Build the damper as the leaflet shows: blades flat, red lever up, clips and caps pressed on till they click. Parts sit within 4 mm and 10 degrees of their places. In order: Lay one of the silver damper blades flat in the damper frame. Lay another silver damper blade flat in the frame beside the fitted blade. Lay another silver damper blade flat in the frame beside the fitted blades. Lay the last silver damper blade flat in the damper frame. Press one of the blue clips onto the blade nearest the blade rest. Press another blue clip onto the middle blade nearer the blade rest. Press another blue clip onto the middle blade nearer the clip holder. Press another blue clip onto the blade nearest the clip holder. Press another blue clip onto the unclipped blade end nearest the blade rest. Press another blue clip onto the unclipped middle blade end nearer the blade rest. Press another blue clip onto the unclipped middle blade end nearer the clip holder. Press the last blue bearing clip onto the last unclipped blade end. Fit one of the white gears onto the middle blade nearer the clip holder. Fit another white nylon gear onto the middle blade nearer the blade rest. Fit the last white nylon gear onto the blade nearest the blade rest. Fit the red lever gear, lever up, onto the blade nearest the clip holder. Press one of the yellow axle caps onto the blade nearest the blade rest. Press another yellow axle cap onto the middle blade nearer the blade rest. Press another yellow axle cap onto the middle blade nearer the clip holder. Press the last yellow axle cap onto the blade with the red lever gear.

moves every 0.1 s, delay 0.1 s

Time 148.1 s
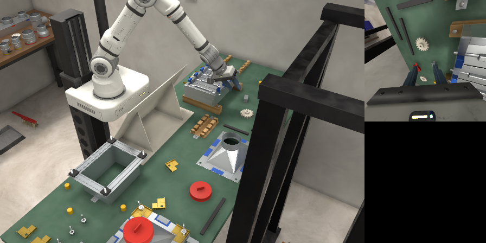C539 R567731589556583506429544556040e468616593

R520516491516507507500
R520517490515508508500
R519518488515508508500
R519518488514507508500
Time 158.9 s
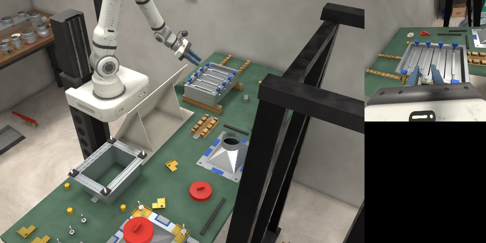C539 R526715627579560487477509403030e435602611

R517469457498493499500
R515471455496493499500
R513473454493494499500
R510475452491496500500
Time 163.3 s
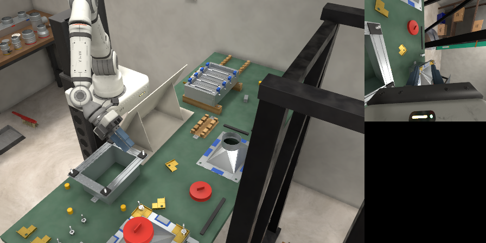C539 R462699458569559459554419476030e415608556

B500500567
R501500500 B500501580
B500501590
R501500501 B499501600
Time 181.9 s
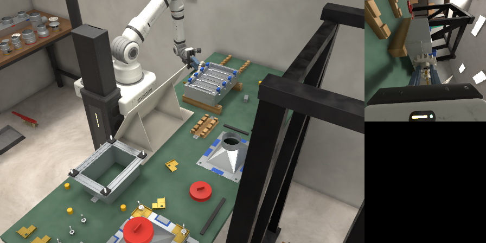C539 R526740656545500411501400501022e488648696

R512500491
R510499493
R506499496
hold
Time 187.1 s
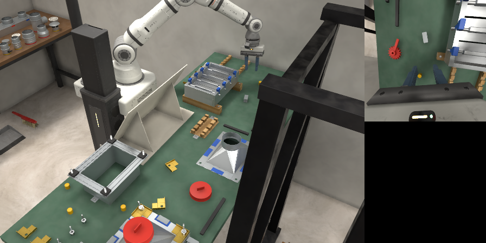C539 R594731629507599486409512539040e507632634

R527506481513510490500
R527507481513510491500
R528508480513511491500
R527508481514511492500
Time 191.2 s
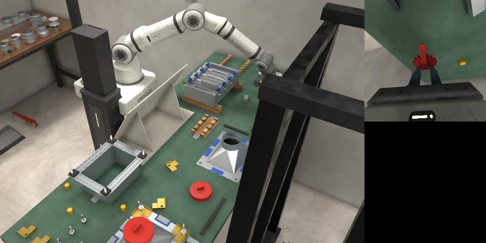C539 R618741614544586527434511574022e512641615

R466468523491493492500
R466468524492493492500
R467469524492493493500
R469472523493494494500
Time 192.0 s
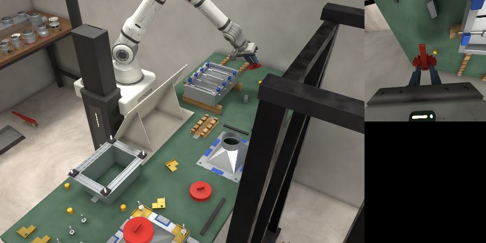C539 R593718631557580518428538558022e485614626

hold
hold
R500500500
B500500499
B496500493
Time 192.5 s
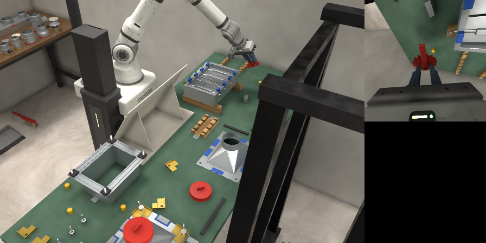C539 R592717632557580519428538558022e485614626

B488500481
R499499498 B480501464
B473500448
R500500498 B466501432
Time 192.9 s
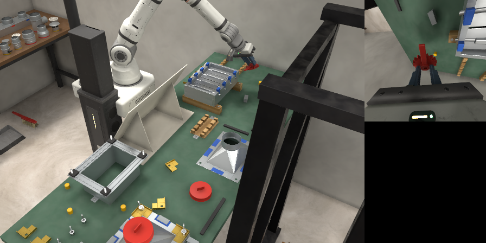C539 R589717622557580517430538561022e482614620

B461502417
B457502406
R500499499500501500500 B455502398
R501501499 B454504389
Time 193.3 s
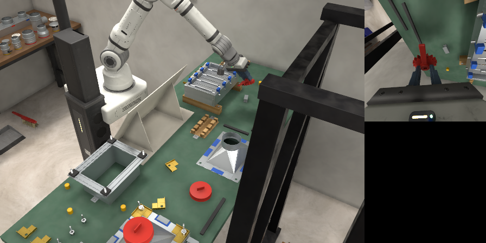C539 R576717579559580507441538572022e468614592

B455504387
B460503391
B463506397
B466509414
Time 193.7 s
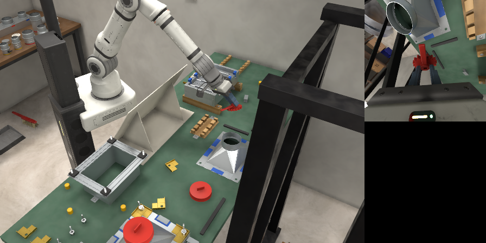C539 R553718527559580493460537584022e451614566

R496495502499500499500 B474505433
R504502501 B482505451
B488509477
R497496505 B495509488
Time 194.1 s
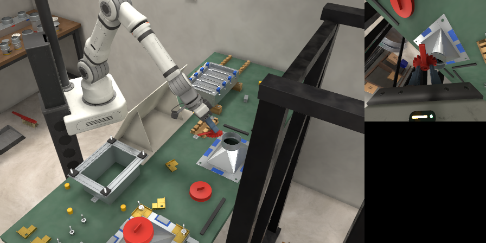C539 R532718497557580483474537589022e441614554

B499509480
B499509462
B498509443
R497498499 B498508433
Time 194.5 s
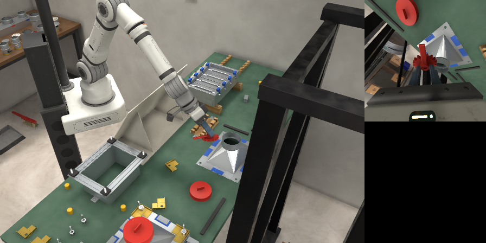C539 R529718493556580480477538590022e440614552

B499507431
B499508439
B499507456
hold
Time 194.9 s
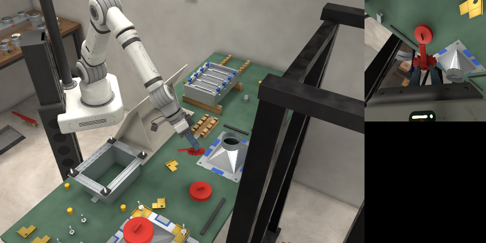C539 R513717473553580473491538592022e433614544

R502501500
hold
R500499501
R500500500500499500500
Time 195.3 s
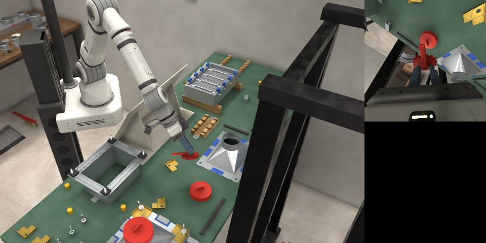C539 R511717470552580471493538592022e433614544

hold
hold
hold
R499501508 B500500500
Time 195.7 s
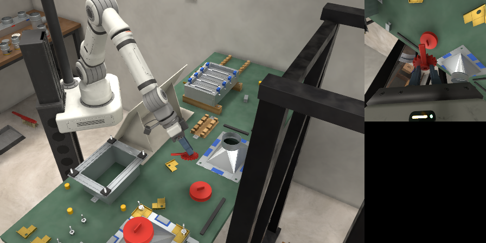C539 R511717470553580472492538592022e433614543

R497502519
R496502533498499501500
R495502544496497503500
R497498552493494504500
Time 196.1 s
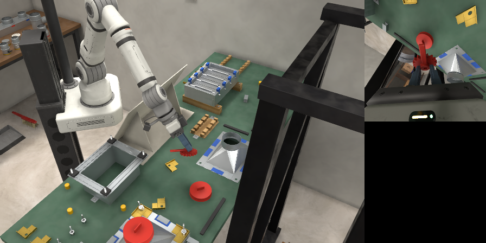C539 R509718480552580470491540591022e431610551

R499494554490492505500
R502491553488490505500
R505488550487488504500
R508484546486488504500
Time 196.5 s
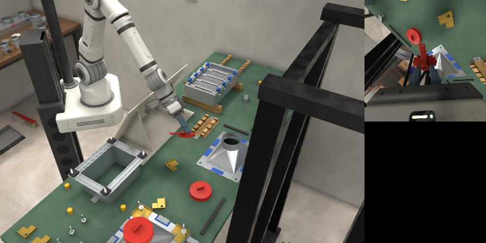C539 R509715503551578464477553582022e425604565

R511482543486487503500
R513480541486487502500
R516478540486487501500
R518476540486487500500
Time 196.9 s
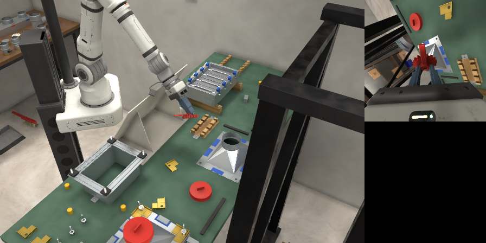C539 R513708521556571458461568562022e419601576

R519476540487487500500
R520475541487487499500
R519476543486487498500
R518477546486487498500
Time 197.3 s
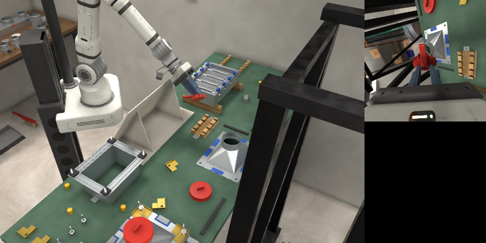C539 R520699536564563456453577542022e415600580

R516479549486486499500
R514483551486486499500
R510487554487487500500
R506493556487487501500
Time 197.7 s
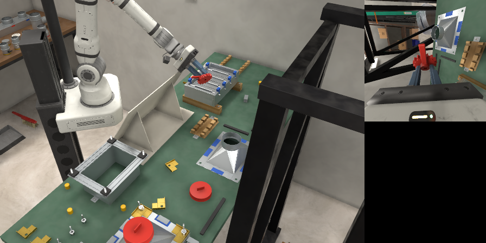C539 R527689560575551458449585511022e412599585

R502499557487487502500
R497506556487488504500
R493512554487489505500
R487520550487489507500
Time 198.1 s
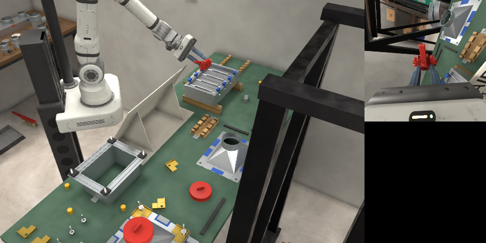C539 R526690585580546462445582485022e414599590

R483525547488490508500
R479530542488491510500
R476534538487491511500
R473536533487491511500
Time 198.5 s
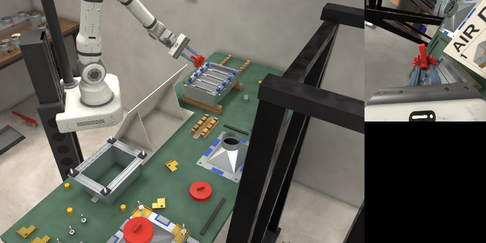C539 R518701604580549465440570461022e420601597

R472537529487492511500
R472536525486493512500
R472535523486493511500
R473534521485493510500
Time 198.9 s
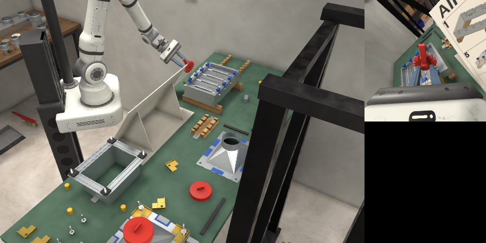C539 R505717616576554463436549441022e426605609

R475532519485493510500
R478530518485493509500
R480528517485493508500
R485527515484493507500
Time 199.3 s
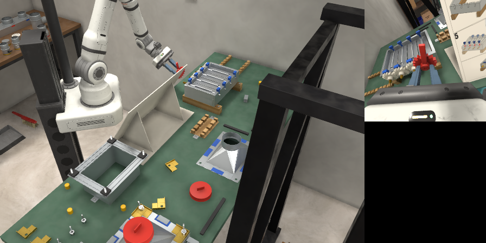C539 R495730624573554458438526426022e431612625

R490526512484493507500
R499521505487495505500
R507515499491496504500
R513508493495497502500
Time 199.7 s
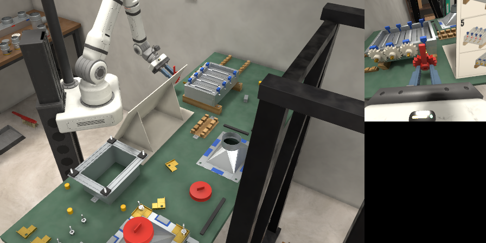C539 R492740628572551453444504417022e437621636

R514503490498499501500
R511500492
R508500495
hold
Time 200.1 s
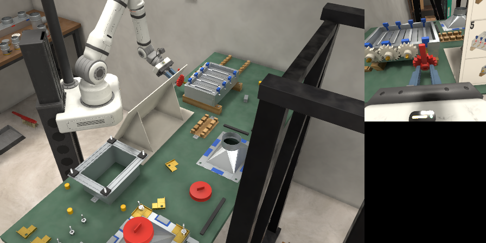C539 R497742624572550453445500416022e441622634

hold
hold
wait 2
R500499497
R500499494500499499500
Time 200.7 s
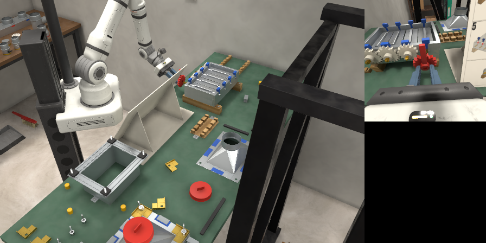C539 R498742624572550453445500416022e441622634

R501499493
R502499493
R505499495
R506499495
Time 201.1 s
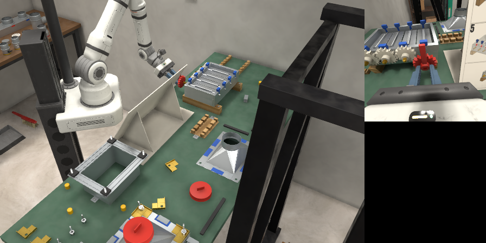C539 R499741621573550454446501416022e442621633

R508499495
R509499494
R511500493
R511500492
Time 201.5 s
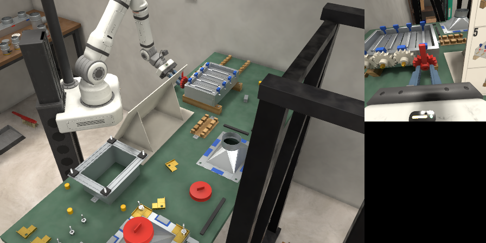C539 R502741619573550454446501416022e445622630

R511500492
R509499494
R505499497
R501500499
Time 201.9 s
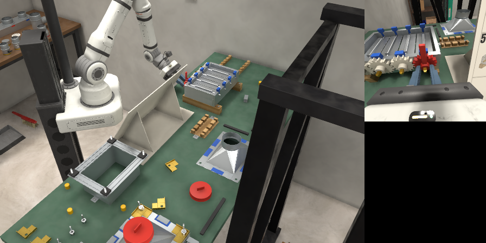C539 R506741616573550454446501416022e447622628

hold
hold
R501500499500500500510
R501500499500500500508
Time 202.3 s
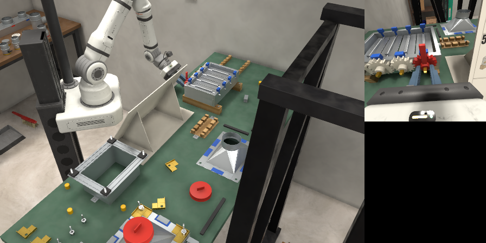C539 R507741616573550454446501416022e447622628

hold
hold
R496497502
R490493506
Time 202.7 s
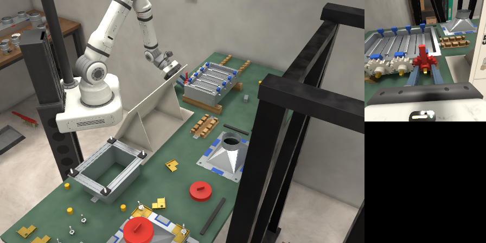C539 R507741616573550454446501416030e447622628

R483488511500499501504
R478482515501498502500
R482478514503495504500
R490476509505492507500
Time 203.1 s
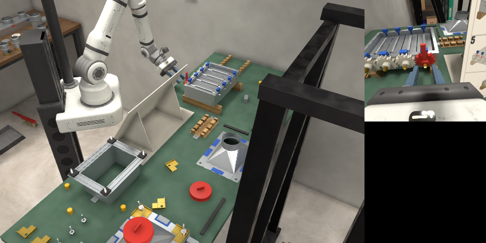C539 R500736620573551455447500415034e439617627

R503473502506489509500
R514470496507486509500
R522466492506483506500
R529462488504482503500
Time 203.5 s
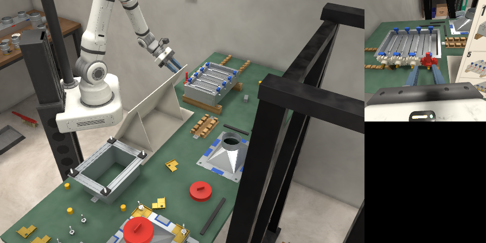C539 R502723622572564475464503407034e423603604

R532460484501482501500
R534459481499483499500
R533460478496483498500
R532461475494483497500
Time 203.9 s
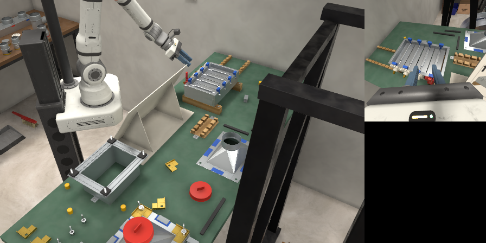C539 R514708616575565493487504401034e415600593

R529464473491484497500
R524469471489485498500
R519473470487486499500
R514478469486487499500
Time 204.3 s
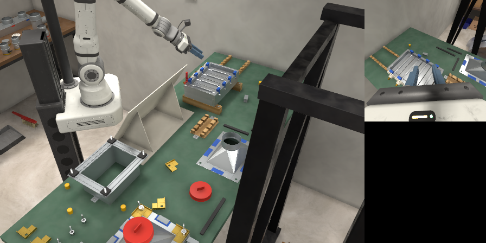C539 R528692603578563505515490402034e409599586

R509482468485488499500
R505486467485490500500
R501489466484491501500
R498492464484491502500
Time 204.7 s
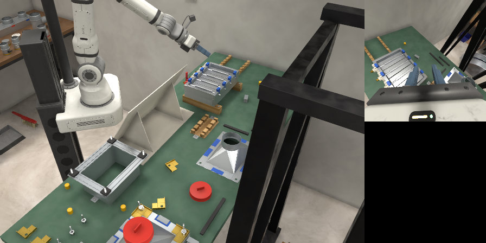C539 R531685591577563505530471409034e407599585

R495495461483492503500
R492496459482493504500
R489497459482494504500
R486499458482494504500
